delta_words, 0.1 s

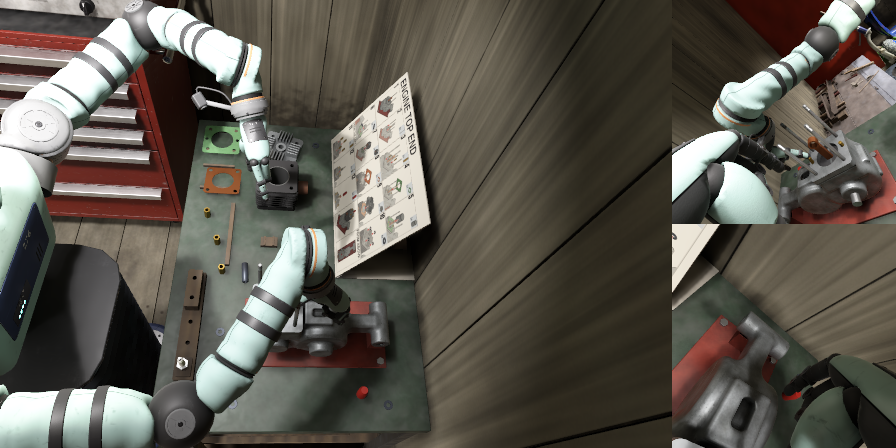R 83 852 320, -26 96 -5, 93 23 -27, 53, tips 10 -7 103, 13 81 105, 5 36 62. L -50 715 517, 9 98 -19, -39 21 90, 49, tips 13 3 105, 12 -81 106, 5 -37 62. Base. Camera 1797, 11 85 52, 99 -13 0

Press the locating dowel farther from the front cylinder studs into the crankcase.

R right 1 down 5 tipright 1 close 16t506511502i500500500m500500500 L right 1 close 1t499500500i500500500m500500500 B500500500
